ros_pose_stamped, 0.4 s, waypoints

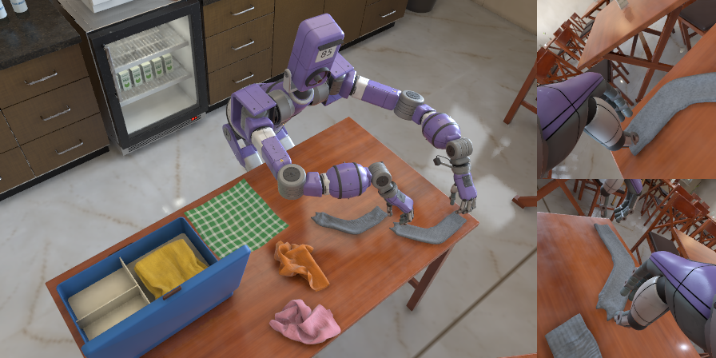R 637 46 79, -1 -1 -100, 82 57 -1, 26, tips 15 26 124, 21 67 125, 4 68 125, -13 68 122. L 739 255 77, 4 -1 -100, -95 30 -4, 26, tips 15 -27 124, 21 -67 125, 4 -68 125, -13 -68 121. Base. Camera 1142 -976 1486, -50 41 -77, 61 80 3
right_pose: {position: {x: 0.6372, y: 0.0465, z: 0.0786}, orientation: {x: -0.465, y: -0.885, z: 0.005, w: 0.003}}
right_gripper: {position: 0.0263}
right_thumb: {thumb_x: 0.0151, thumb_y: 0.0262, thumb_z: 0.1244}
right_index: {index_x: 0.0210, index_y: 0.0674, index_z: 0.1255}
right_middle: {middle_x: 0.0039, middle_y: 0.0677, middle_z: 0.1254}
right_ring: {ring_x: -0.0128, ring_y: 0.0678, ring_z: 0.1218}
left_pose: {position: {x: 0.7389, y: 0.2549, z: 0.0775}, orientation: {x: -0.593, y: 0.805, z: -0.017, w: 0.011}}
left_gripper: {position: 0.0257}
left_thumb: {thumb_x: 0.0150, thumb_y: -0.0268, thumb_z: 0.1244}
left_index: {index_x: 0.0210, index_y: -0.0674, index_z: 0.1254}
left_middle: {middle_x: 0.0041, middle_y: -0.0676, middle_z: 0.1253}
left_ring: {ring_x: -0.0126, ring_y: -0.0680, ring_z: 0.1215}
base: {forward: 0.0000, left: 0.0000, turn_left: 0.000}

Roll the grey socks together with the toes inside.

right_pose: {position: {x: 0.6675, y: 0.0769, z: 0.0531}, orientation: {x: -0.478, y: -0.878, z: -0.009, w: -0.005}}
right_gripper: {position: 0.0273}
right_thumb: {thumb_x: 0.0149, thumb_y: 0.0261, thumb_z: 0.1241}
right_index: {index_x: 0.0209, index_y: 0.0677, index_z: 0.1255}
right_middle: {middle_x: 0.0039, middle_y: 0.0676, middle_z: 0.1254}
right_ring: {ring_x: -0.0127, ring_y: 0.0670, ring_z: 0.1218}
left_pose: {position: {x: 0.7596, y: 0.2504, z: 0.0535}, orientation: {x: -0.629, y: 0.777, z: -0.010, w: 0.008}}
left_gripper: {position: 0.0259}
left_thumb: {thumb_x: 0.0151, thumb_y: -0.0266, thumb_z: 0.1244}
left_index: {index_x: 0.0210, index_y: -0.0668, index_z: 0.1256}
left_middle: {middle_x: 0.0041, middle_y: -0.0675, middle_z: 0.1254}
